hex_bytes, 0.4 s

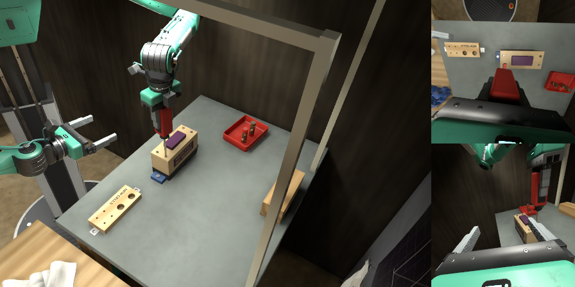R -309 670 733, 65 11 75, 75 -1 -66, 110. L -119 637 745, 0 100 1, 65 -1 76, 42. Camera 903, 4 70 72, 100 -6 0

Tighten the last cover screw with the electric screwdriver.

7FA80D8068008008000007BD82F5D3800800800B59
